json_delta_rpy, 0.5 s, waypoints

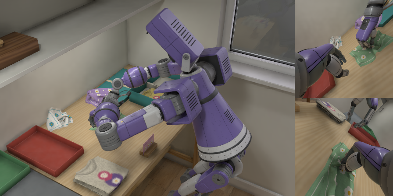R 549 45 18, 0 2 -100, 1 100 2, 0, tips 16 35 125, 21 49 125, 6 49 126, -13 47 122. L 496 196 110, 0 0 -100, -98 17 0, 26, tips 15 -26 124, 21 -68 125, 4 -67 125, -13 -68 122. Base. Camera -515 1331 1281, 44 -70 -55, -85 -53 0

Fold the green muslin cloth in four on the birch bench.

{"right": {"position": {"x": 0.1, "y": -0.4, "z": 27.9}, "thumb": {"thumb_x": 3.5, "thumb_y": 36.2, "thumb_z": -17.1}, "index": {"index_x": -2.3, "index_y": -20.1, "index_z": -9.4}, "middle": {"middle_x": -1.1, "middle_y": -12.3, "middle_z": -6.4}, "ring": {"ring_x": 0.0, "ring_y": 0.7, "ring_z": -0.1}}, "left": {"position": {"x": 0.0, "y": 0.0, "z": 0.2}, "grip": 0.28, "thumb": {"thumb_x": -0.4, "thumb_y": 0.4, "thumb_z": -0.3}, "index": {"index_x": 0.0, "index_y": -0.1, "index_z": 0.0}, "middle": {"middle_x": -0.6, "middle_y": -0.7, "middle_z": 0.1}, "ring": {"ring_x": 0.0, "ring_y": -0.1, "ring_z": 0.3}}, "base": {"forward": 0.0, "left": 0.1, "turn_left": 0.0}}
